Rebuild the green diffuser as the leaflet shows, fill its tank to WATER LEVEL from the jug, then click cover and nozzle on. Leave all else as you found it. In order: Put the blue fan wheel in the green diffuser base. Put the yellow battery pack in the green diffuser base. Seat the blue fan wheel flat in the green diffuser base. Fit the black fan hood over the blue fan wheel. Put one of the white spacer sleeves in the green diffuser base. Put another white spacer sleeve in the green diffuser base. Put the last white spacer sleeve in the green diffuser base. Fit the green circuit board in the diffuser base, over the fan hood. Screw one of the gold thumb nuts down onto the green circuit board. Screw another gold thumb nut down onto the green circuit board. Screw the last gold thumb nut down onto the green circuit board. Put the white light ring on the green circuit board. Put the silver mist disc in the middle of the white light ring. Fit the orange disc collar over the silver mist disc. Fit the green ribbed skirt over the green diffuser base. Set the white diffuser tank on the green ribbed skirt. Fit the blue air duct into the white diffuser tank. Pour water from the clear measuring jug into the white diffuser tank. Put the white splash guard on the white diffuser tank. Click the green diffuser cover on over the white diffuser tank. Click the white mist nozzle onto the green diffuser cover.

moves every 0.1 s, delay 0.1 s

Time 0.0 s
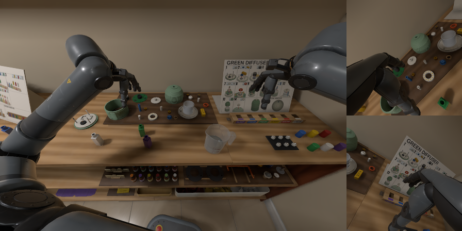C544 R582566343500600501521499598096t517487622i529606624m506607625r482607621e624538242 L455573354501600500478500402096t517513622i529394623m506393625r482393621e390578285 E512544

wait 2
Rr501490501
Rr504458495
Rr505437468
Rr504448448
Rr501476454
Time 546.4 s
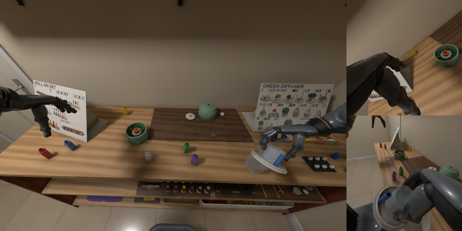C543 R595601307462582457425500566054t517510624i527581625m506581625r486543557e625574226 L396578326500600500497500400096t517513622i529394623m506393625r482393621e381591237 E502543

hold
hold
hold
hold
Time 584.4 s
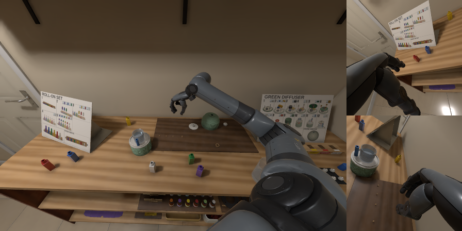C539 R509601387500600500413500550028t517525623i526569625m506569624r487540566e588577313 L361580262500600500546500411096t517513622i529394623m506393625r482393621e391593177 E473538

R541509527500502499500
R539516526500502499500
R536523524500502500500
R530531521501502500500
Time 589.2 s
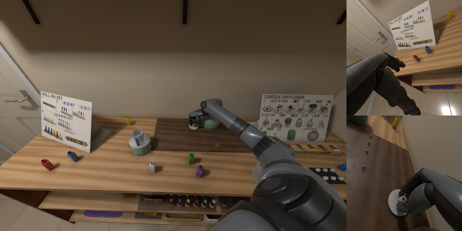C539 R535644404500600500416500555012t517530624i525559625m506557625r487540566e585589309 L361580262500600500546500411096t517513622i529394623m506393625r482393621e391593177 E473538

Rt501514496
R500499500t501511497m500497498r500500497
R500493500r500500497
R500484500m500496498r500500497e506491501
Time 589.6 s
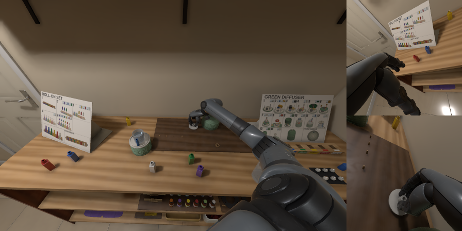C539 R536643404500600500416501555009t516533623i525559625m506559624r487540563e586589309 L361580262500600500546500411096t517513622i529394623m506393625r482393621e391593177 E473538

R498471499r500500497
R496461498
R492454496r500501497
R487452493
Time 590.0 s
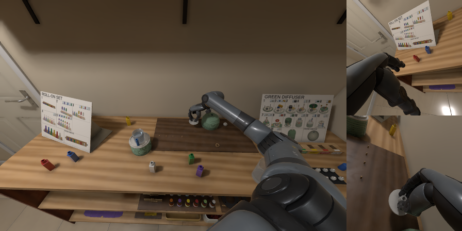C539 R534627403500600500416500555009t516533623i525559625m506559624r487541559e589583310 L361580262500600500546500411096t517513622i529394623m506393625r482393621e391592177 E473538

R479454490
R472461486t502512496i499492497m500495498r500501498
R466469483t502513496
R460475480t503514496i499491497m500494498r500501499
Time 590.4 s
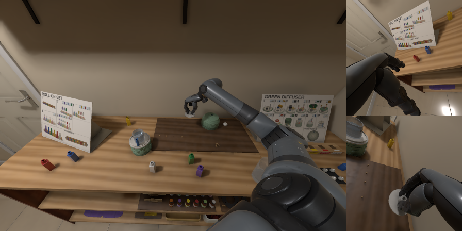C539 R524611398500600500416500555009t516533623i525559625m506559624r487542557e590579311 L361580262500600500546500411096t517513622i529394623m506393625r482393621e391592177 E473538

R456485478
R455492478r500501500
R454496477
R454498477
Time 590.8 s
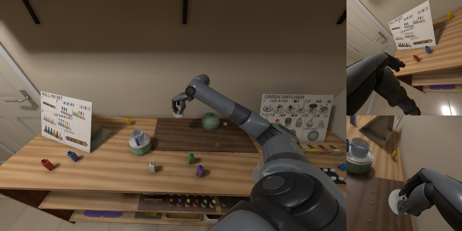C539 R502604388501600500416501555009t517534623i525559625m506558624r486543556e585580315 L361580262500600500546500411096t517513622i529394623m506393625r482393621e391592177 E473538

R454500476
R454500477
R454500477
R454501477
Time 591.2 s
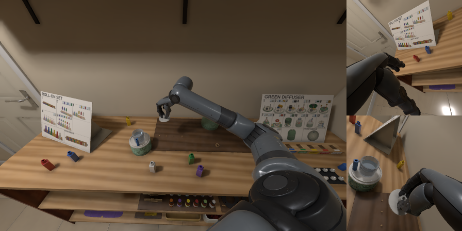C539 R481604377500600500416500555009t517534624i525559625m506558624r486543556e575583319 L361580262500600500546500411096t517513622i529394623m506393625r482393621e391592177 E473538

R454502476
R454501476
R455502477
R459505479
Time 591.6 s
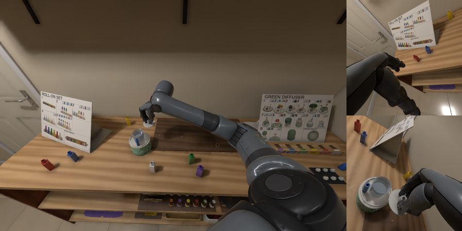C539 R461605367500600500416501555009t517534624i525559625m506558624r486543556e562586323 L361580262500600500546500411096t517513622i529394623m506393625r482393621e391592177 E473538

R467507483
R478508489
R489506494
hold
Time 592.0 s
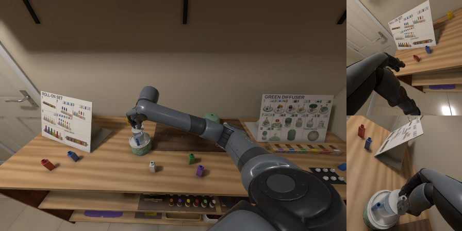C539 R451608361500600500416501554009t517534624i525559625m506558624r486543556e555588324 L361580262500600500546500411096t517513622i529394623m506393625r482393621e391592177 E473538

hold
hold
R500502501498500497500
R499504501496500494500
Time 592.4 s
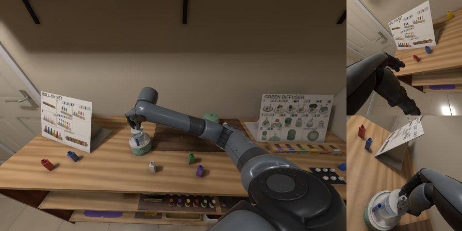C539 R450608362502600499416502555009t517534624i525559625m506558624r486543556e553588324 L361580262500600500546500411096t517513622i529394623m506393625r482393621e391592177 E473538

R498506500495500493500
R499506500496500494500
R500505499
R500503499
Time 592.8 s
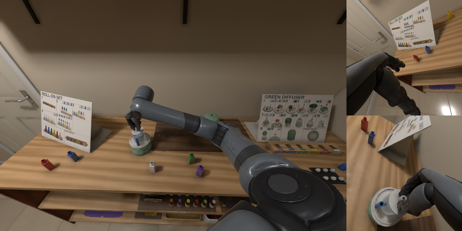C539 R450611361510599493417512554009t517534624i525559625m506558624r486543556e549586325 L361580262500600500546500411096t517513622i529394623m506393625r482393621e391592177 E473538

R500502500
R500502500
R500502500
R499501501
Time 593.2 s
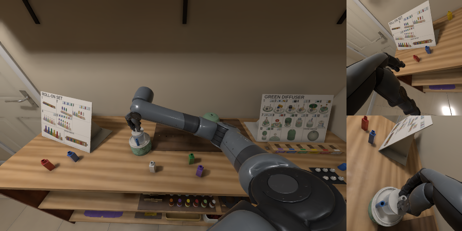C539 R450612361510599493417512554009t517534624i525559625m506558624r486543556e549586325 L361580262500600500546500411096t517513622i529394623m506393625r482393621e391592177 E473538

R499501501
R499501500501500502500
R500501500502500503500t501513496
R502501499503500504500e510502498
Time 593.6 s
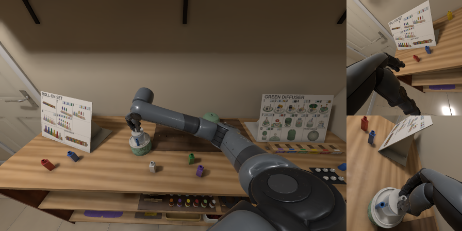C539 R450612362508600495417509554009t517533624i525559625m506558624r486543556e550587325 L361580262500600500546500411096t517513622i529394623m506393625r482393621e391592177 E473538

R502502499503500505500
R502502499503500504500
R501501499502500503500t501509497i499493498m500497498
R501501499502500503500
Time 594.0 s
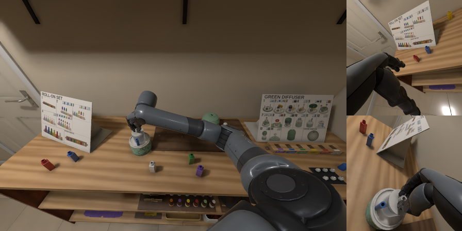C539 R450613361502600499416503554009t516534623i525559625m506558625r486543556e553588324 L361580262500600500546500411096t517513622i529394623m506393625r482393621e391593177 E473538

R501502500
R501504500
hold
hold
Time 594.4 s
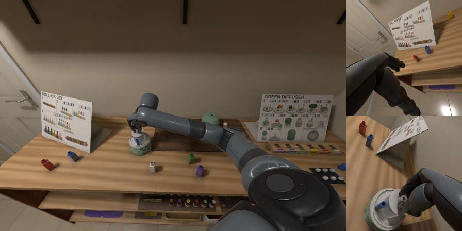C539 R450614361500600500416500554009t516533623i525558625m506559624r486543556e555590323 L361580262500600500546500411096t517513622i529394623m506393625r482393621e391593177 E473538

hold
hold
hold
Rt502510498
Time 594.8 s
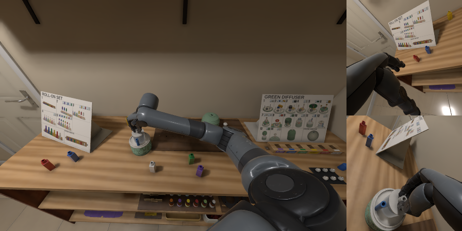C539 R450614361500600500416500554009t516533623i525558625m506558624r486543556e555590323 L361580262500600500546500411096t517513622i529394623m506393625r482393621e391593177 E473538

hold
hold
Rt503512497m500496499
Rt503513496i499493497
